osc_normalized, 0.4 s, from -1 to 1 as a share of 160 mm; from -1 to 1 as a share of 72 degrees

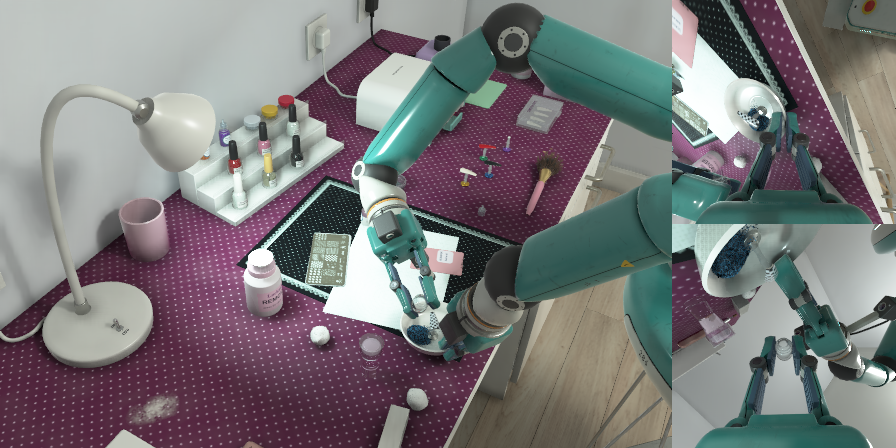R 506 -188 110, 2 98 -20, -86 12 50, 20. L 461 -159 34, 6 -37 -93, -16 91 -38, 4. Camera 780 390 777, -20 -74 -65, -97 25 1

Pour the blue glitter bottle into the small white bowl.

[0.048, -0.036, 0.017, -0.123, 0.540, -0.156, 0.65, 0.000, 0.000, 0.000, 0.000, 0.000, 0.000, 1.00]
